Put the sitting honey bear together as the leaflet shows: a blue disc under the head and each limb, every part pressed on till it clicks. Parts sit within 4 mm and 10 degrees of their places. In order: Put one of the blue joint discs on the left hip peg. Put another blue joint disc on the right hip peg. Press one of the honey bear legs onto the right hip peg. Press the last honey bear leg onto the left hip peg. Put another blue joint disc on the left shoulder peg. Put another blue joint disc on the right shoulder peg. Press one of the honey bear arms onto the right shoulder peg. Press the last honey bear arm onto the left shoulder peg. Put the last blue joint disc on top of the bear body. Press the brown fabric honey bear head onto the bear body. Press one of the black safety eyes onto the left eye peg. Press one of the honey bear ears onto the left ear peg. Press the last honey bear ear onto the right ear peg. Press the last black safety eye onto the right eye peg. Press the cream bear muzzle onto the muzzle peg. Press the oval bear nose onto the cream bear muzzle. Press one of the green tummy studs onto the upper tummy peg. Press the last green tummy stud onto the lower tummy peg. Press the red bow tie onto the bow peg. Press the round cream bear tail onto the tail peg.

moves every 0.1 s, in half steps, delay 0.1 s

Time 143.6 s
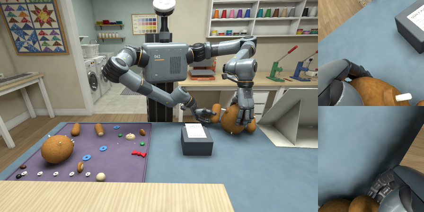C525 R571605436594512468502592540045t516515623i526577625m506576625r486543556e453536420 L592591417497592540496460591096t511509622i529399625m506395624r483401621e634518500

Rt500499500i500501500m500501500
Rt500498500i500501500m500501500
Rt500495500i500505500m500505500r500499502
Rt500491500i501511500m500511500r500499505
R503502497t501494500r500499505
R503502497t501498500i500504500m500504500r500499505
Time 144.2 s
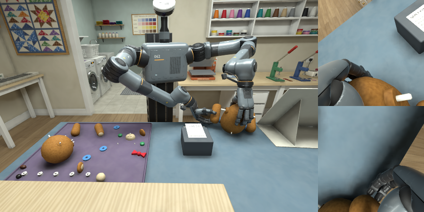C525 R571605436594512467502592540058t516509623i527584625m506583625r487542558e453536420 L592591417498592540496460591096t511509622i529399625m506395624r483401621e634518499

R500502497i500498500m500499500r500499505
R487500503t500501500m500497500r500499504
R470498507t500501500r500499503
R454492510
R447486511503502500500r500500501
